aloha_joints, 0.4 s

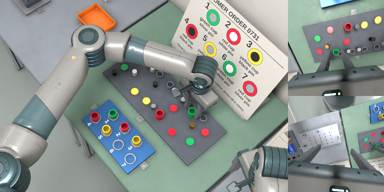R joints 102 5 -83 69 -82 102 -115, 662 38 216, 0 0 -100, 0 100 0, 128. L joints 92 51 -92 87 91 -89 56, 662 378 49, 0 0 -100, -34 94 0, 42. Torso joints 619. Camera 323 -109 1267, 14 43 -89, 96 -30 1
[1.600, 0.885, -1.604, 1.521, 1.587, -1.559, 0.983, 0.33, 1.787, 0.093, -1.445, 1.199, -1.423, 1.782, -2.006, 1.00, 0.619]

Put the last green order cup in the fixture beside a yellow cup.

[1.569, 0.886, -1.607, 1.522, 1.568, -1.530, 0.982, 0.33, 1.787, 0.094, -1.444, 1.200, -1.423, 1.782, -2.006, 1.00, 0.619]
